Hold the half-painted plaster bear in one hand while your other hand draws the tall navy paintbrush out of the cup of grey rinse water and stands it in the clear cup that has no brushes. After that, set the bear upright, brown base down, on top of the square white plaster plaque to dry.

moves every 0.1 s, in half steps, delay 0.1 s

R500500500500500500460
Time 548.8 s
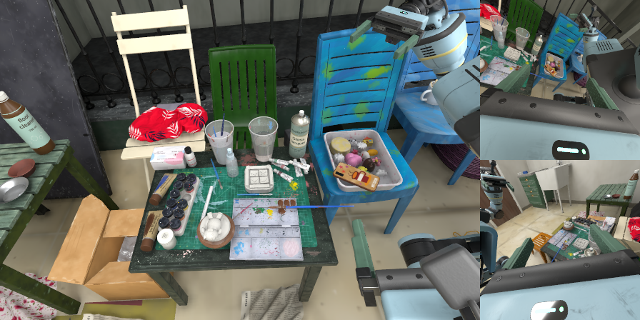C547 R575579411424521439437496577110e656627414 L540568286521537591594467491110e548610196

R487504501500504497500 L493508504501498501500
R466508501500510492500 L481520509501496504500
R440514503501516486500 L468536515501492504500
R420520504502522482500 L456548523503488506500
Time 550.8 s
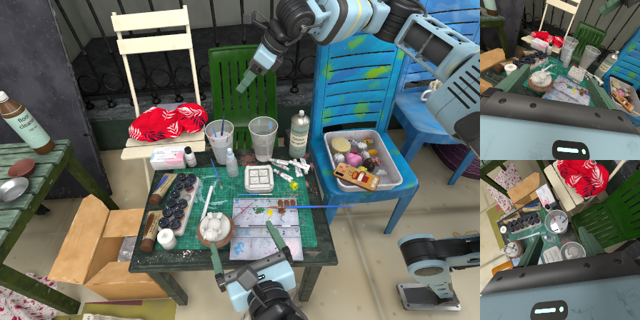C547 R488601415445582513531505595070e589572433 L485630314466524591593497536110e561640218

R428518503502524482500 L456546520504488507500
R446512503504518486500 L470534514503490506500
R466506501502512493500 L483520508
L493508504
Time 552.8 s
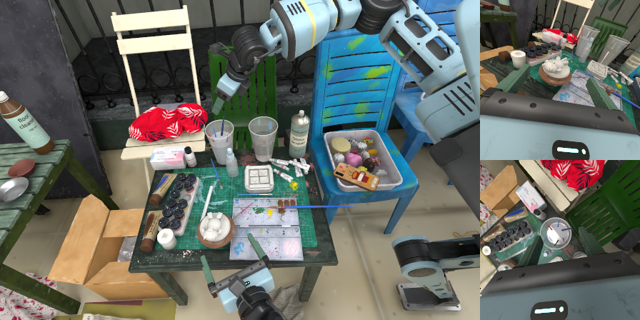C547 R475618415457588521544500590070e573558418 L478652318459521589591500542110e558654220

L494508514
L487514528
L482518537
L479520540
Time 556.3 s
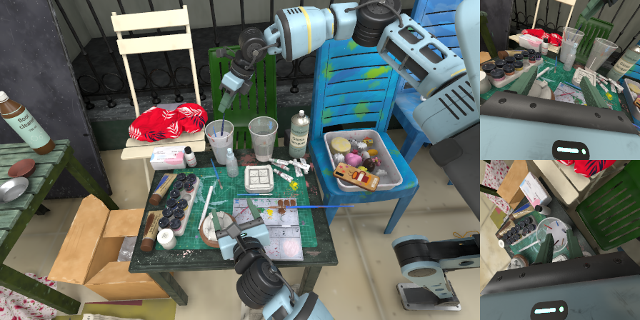C547 R475628422452587491539530587026e578572426 L486645345476521595597500524083e551647237

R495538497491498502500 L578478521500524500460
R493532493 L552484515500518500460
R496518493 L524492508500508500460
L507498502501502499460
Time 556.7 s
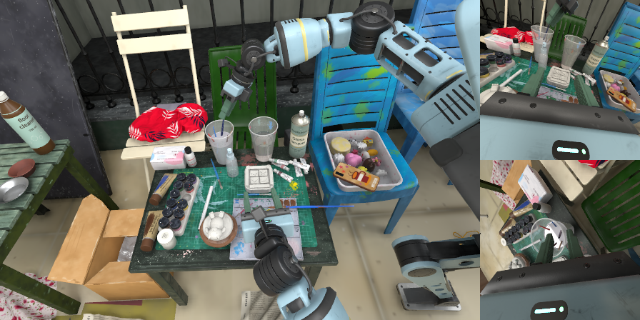C547 R474636422451586486538535586026e576575427 L500641349491521597600500509044e551648237

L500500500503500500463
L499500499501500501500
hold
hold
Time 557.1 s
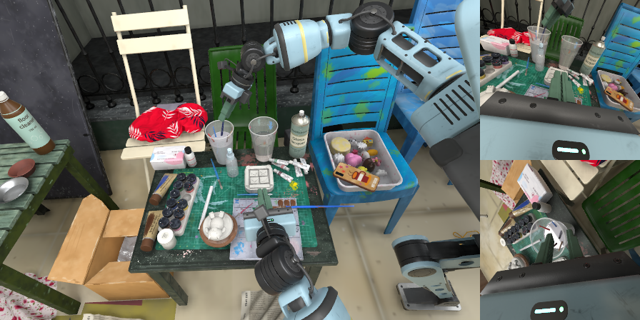C547 R474636422451586486538535586026e576575427 L501641349491520597600500509000e552648236

L485504489500494500540
L467510478500486500540
L456514469500482500540
L451514466500478500540
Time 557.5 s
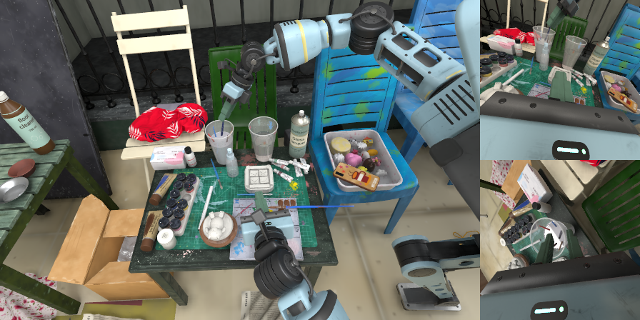C547 R474636422451586486538535586026e576575427 L496642346484520597599500516000e552649234

L449516465500478500540
L449516465500478500540
L447518465500476500540
L448518466500478500540
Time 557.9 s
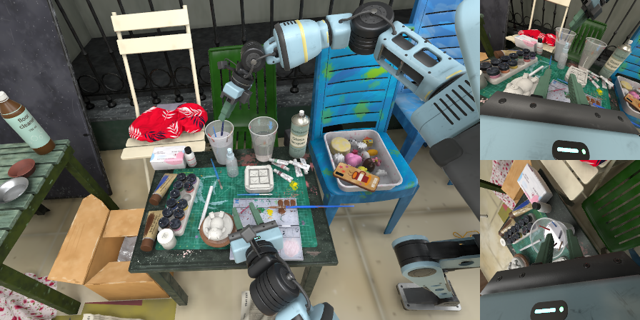C547 R474636422451586486538535586026e576575427 L485646338468521593595500532048e553650231

L450524475499480499540
L454532485499482499540
L463536501500488500500
L470538511500492500500
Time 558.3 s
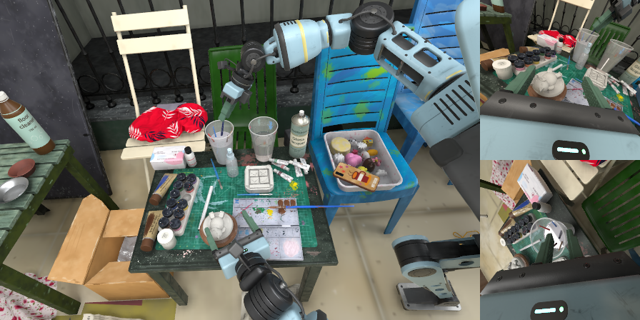C547 R474636422451586486538535586026e576575427 L475652333456521587589500545105e553650233

L478536520
L485536525
L486534523
L489530521
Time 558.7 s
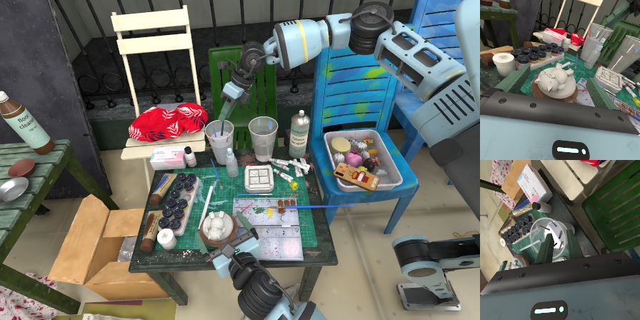C547 R474636422451586486538535586026e576575427 L470660338454521586588500547109e553649240

L494518514
hold
hold
hold
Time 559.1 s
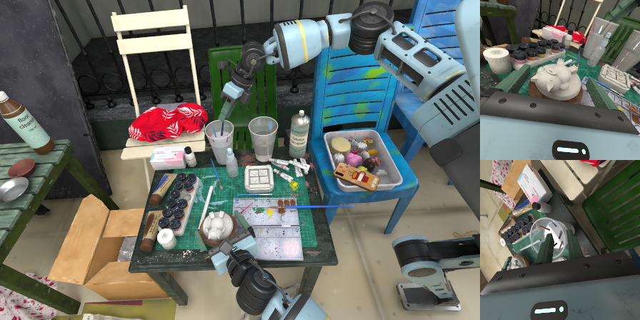C547 R474636422451586486538535586026e576575427 L469663340454521586588500547109e553648243

L500500500500500500460
L500500500500500500460
L500500500501500499460
L500500500500500500460
L500500500500500500460
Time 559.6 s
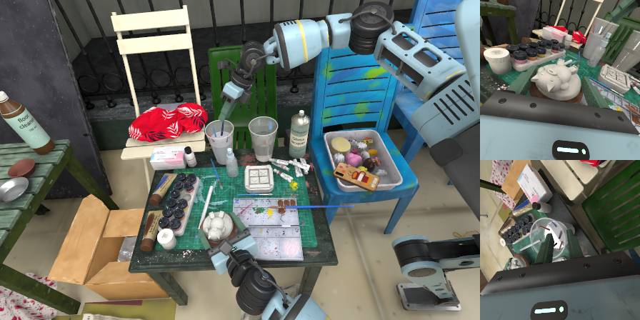C547 R474636422451586486538535586026e576575427 L469663340454521586588500547083e553648243

L500500500500500500490
L500500500500500500490
L500500500500500500490
hold
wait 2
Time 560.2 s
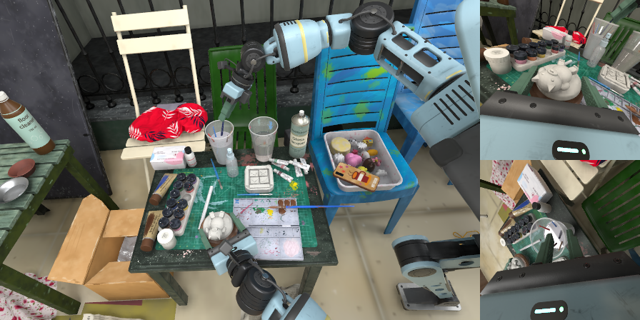C547 R474636422451586486538535586026e576575427 L469663340454521586588500547083e553648243

hold
L503478500
L507456502500502500500
L525436507501510501500
L549434515501518501500
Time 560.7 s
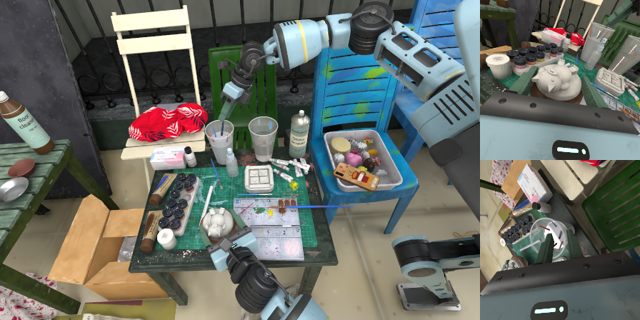C547 R474636422451586486538535586026e576575427 L471655341456521587589500545083e552647240

L574442522501526501500
L592454528500534500500
L595462528500534500500
L591466526501532501500
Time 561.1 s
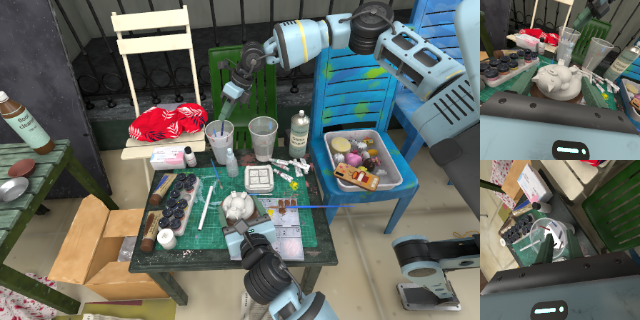C547 R474636422451586486538535586026e576575427 L489645346477521595597500524083e551647236

L573474521501528501500
L552482515500520500500
L526488508500510500500
L508494503
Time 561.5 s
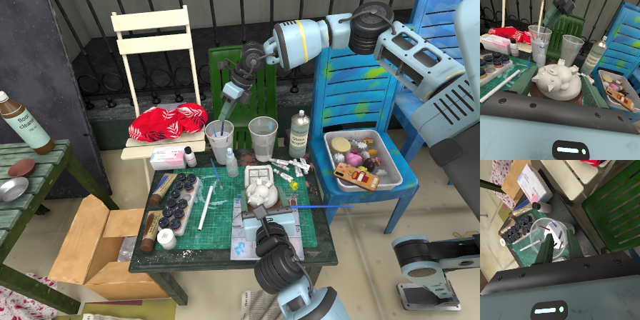C547 R474636422451586486538535586026e576575427 L501640350491521597600500509083e551647236

hold
hold
R500500500500500500474
hold
hold
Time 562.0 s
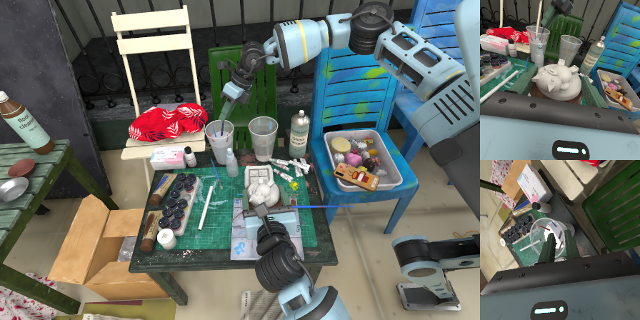C547 R474636422451586486538535586006e576575427 L501640350491521597600500509083e551647236

hold
hold
hold
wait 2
R504480504
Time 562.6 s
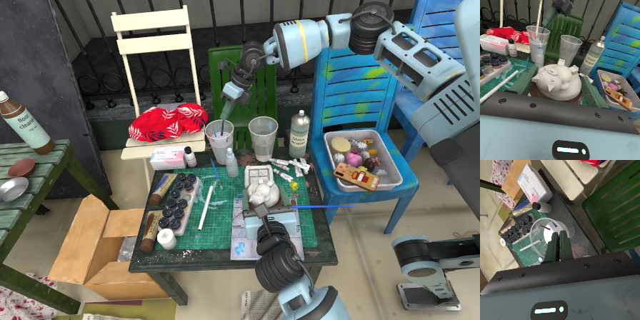C547 R474636422451586486538535586004e576575427 L501640350491521597600500509083e551647236

R509458510
R511440512
R511428509
R508414503
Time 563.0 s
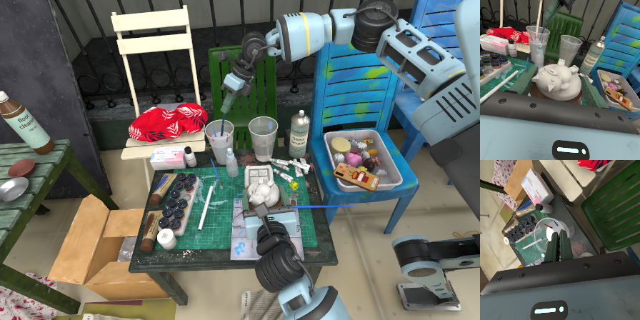C547 R476624424451586486538535586004e580572427 L501640350491521597600500509083e551647236

R510402499
R510398496
R514400498
R538416501500496500500e527484506
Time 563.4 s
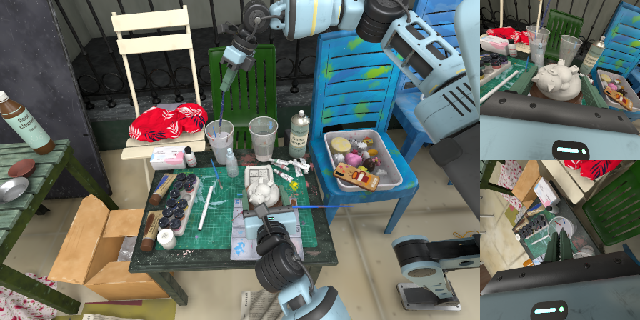C547 R478602424451586486538535586004e582564425 L501640350491521597600500509083e551647236

R565440503500492500500e551508524
R586474506497488500500
R596500505497484500500
R596514505499484499500
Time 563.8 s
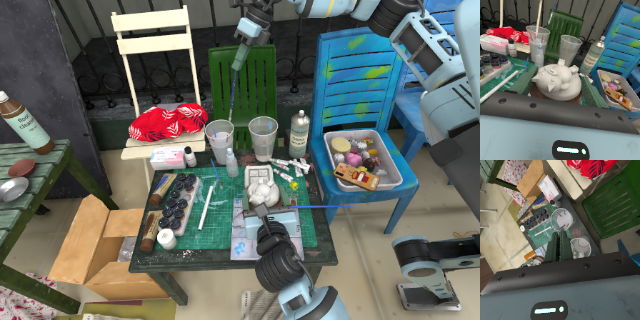C547 R493594425452586482532536588004e596571433 L501640350491521597600500509083e551647236

R589516503499486499500
R572514502499488499500
R551510503499492499500
R525506501
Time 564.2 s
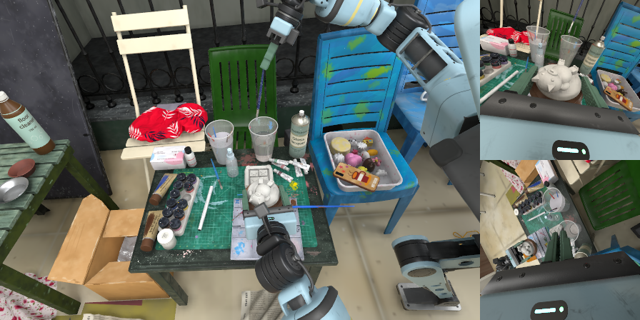C547 R511596426453586477523536590004e605586437 L501640350491521597600500509083e551647236

hold
hold
R500520497
R499542496
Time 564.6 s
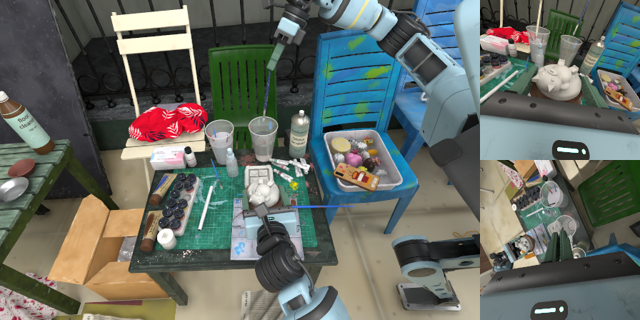C547 R513597426454586477523536590004e606588438 L501640350491521597600500509083e551647236

R496564493
R496578490
R496588490
R496592490500498500500
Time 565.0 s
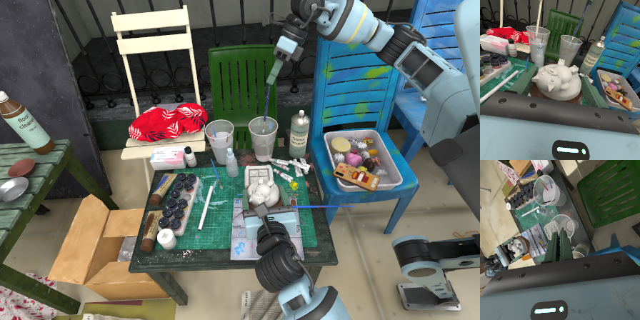C547 R512612424454586477523536590004e608599438 L501640350491521597600500509083e551647236

R496582490
R498568491e511528498
R497550494e510514499
R496538493
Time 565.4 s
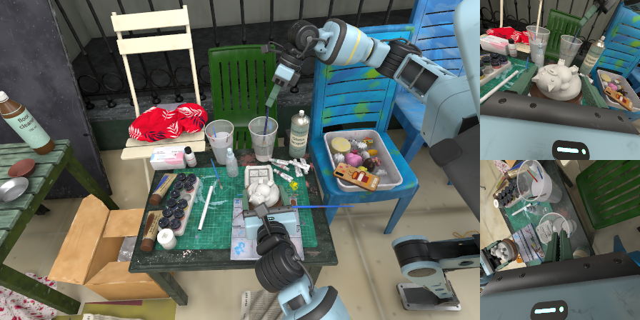C547 R511629422454586477522536590004e610606438 L501640350491521597600500509083e551647236

R496530493
R497524494
R499516496
R500506497
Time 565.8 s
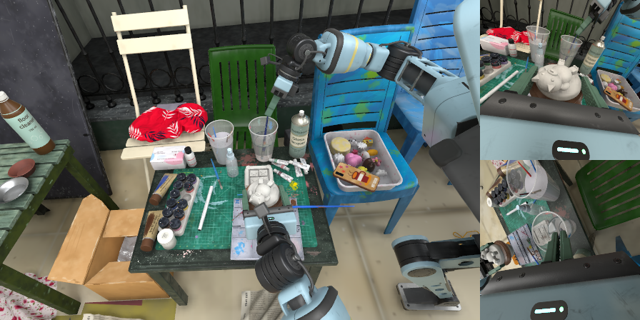C547 R510636421454586477522536590004e610607438 L501640350491521597600500509083e551647236

hold
hold
R500500500500500500522
hold
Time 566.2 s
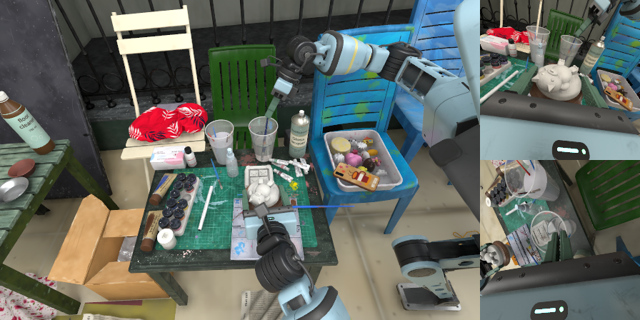C547 R510636421454586477522536590004e610607437 L501640350491521597600500509083e551647236

hold
hold
hold
hold
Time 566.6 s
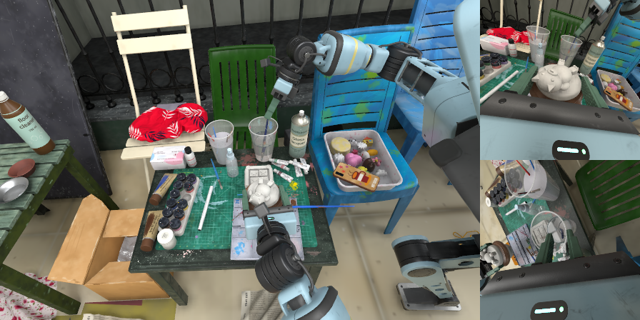C547 R510636421454586477522536590026e610607437 L501640350491521597600500509083e551647236

R503482506
R507462510
R507448499501496501500
R505446479506492500540
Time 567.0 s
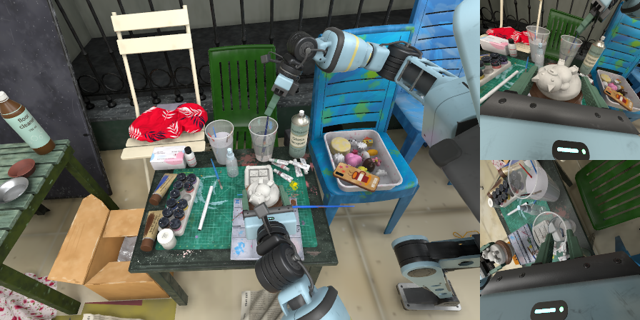C547 R511629422454586477521536591026e610606438 L501640350491521597600500509083e551647236

R502464445511488501540
R496488415513484502540
R492498405513480502540
R492498402514480501538
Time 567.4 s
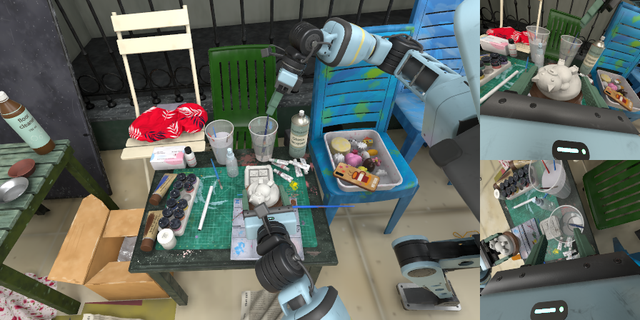C547 R511624408455587479512529595066e607596438 L501640350491521597600500509083e551647236

R492498402514482501500
R492498402513482502500
R492498402513480502500
R491496403513480502500
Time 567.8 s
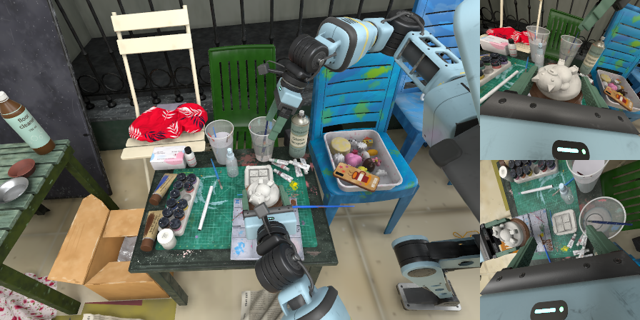C547 R509624386457589483498518598097e598576434 L501640350491521597600500509083e551647236

R491496403514480501500
R492496405514482501500
R492498408513482502500
R492498416511484503500
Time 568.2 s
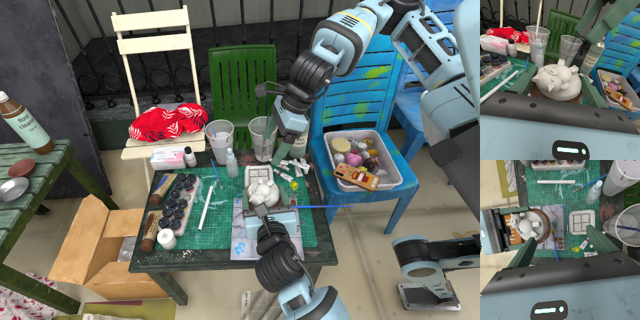C547 R508624365459590487483507598097e583558423 L501640350491521597600500509083e551647236

R495496435508488503500
R497498455506490500500
R498500477
hold
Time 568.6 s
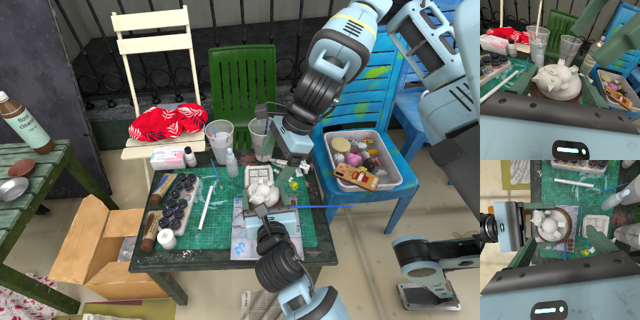C547 R507624352460591489474500597097e576551415 L501640350491521597600500509083e551647236

R500498500
hold
hold
hold
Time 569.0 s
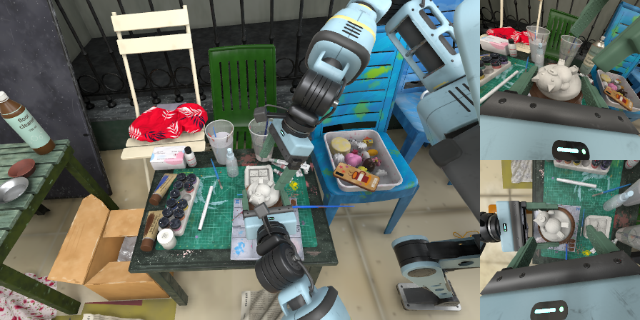C547 R507623352460591489474501597097e576551415 L501640350491521597600500509083e551647236

R500498500
hold
hold
hold
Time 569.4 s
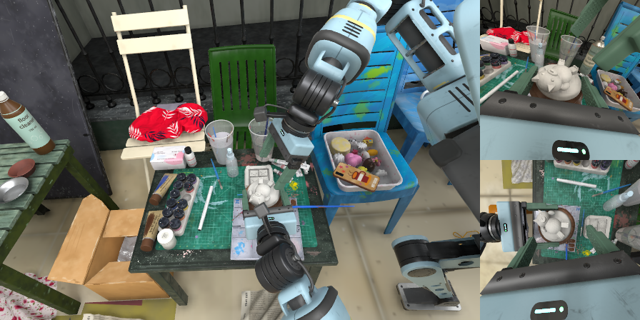C547 R507623352459591489474501597097e576551415 L501640350491521597600500509083e551647236

R496514493501500501500e486506496
R489530485
R487542482
R485544484
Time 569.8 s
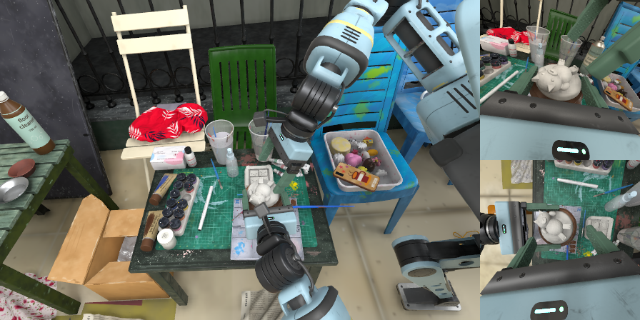C547 R505628350459591489474500597097e572552412 L501640350491521597600500509083e551647236

R485540489
R485536492
R486534494501500501500
R488530495e478522496
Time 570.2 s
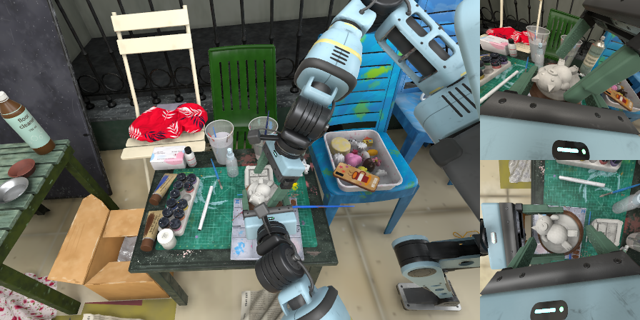C547 R502636347459591489475500597097e565554409 L501640350491521597600500509083e551647236

R493518498
hold
hold
hold
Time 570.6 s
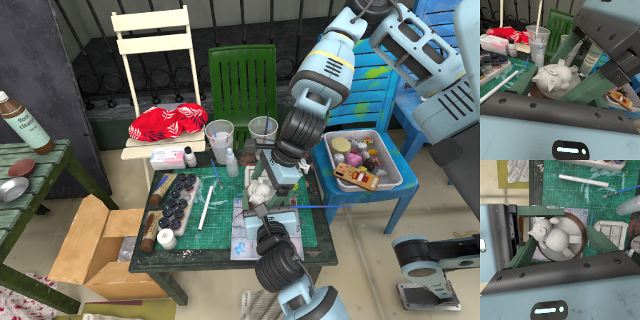C547 R500640347459590490475499597097e564556409 L501640350491521597600500509083e551647236

hold
R500500500500500500460
R500500500500500500460
R500500500500500500460
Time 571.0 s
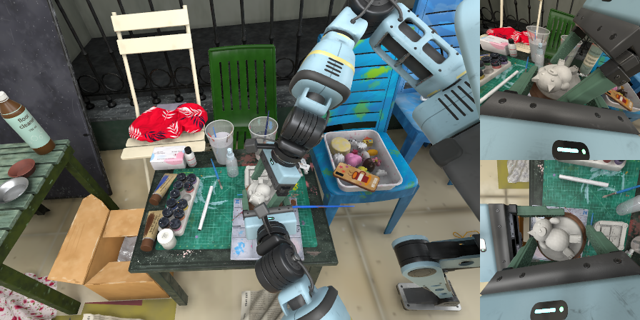C547 R500640347459590489474500597084e564557409 L501640350491521597600500509083e551647236

R499498501500500500490
R499498501500500500490
R500500500500500500490
R500500500
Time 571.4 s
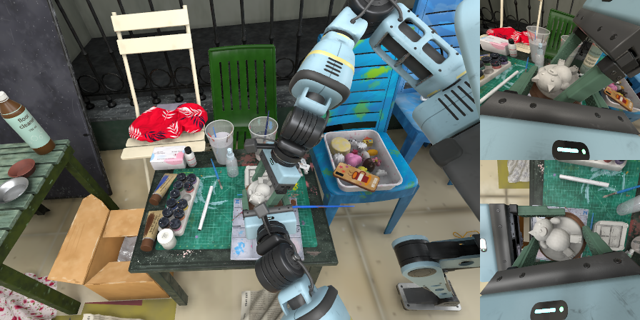C547 R500640347459590489474500597084e564557409 L501640350491521597600500509083e551647236

hold
hold
hold
hold
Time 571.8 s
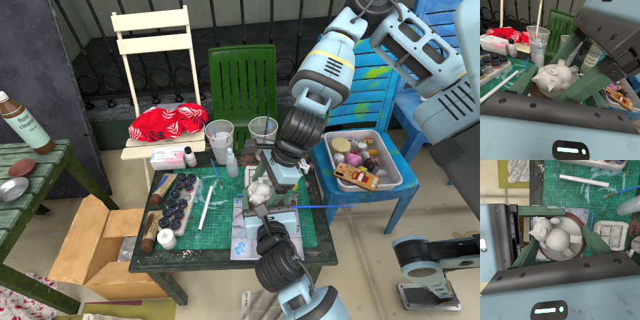C547 R500640347459590489474500597084e564557409 L501640350491521597600500509083e551647236

L501500499500500500527
hold
hold
hold
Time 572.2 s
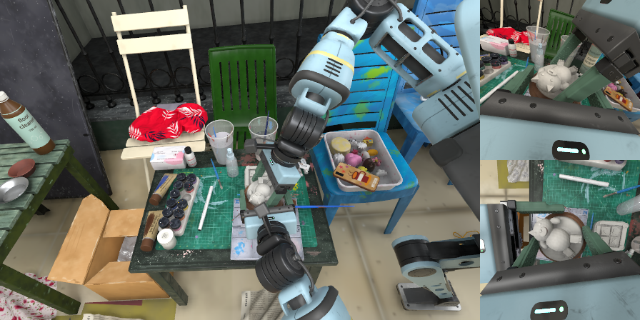C547 R500640347459591489474500597084e564557409 L501640350491521597600500509109e551647236

hold
hold
hold
hold
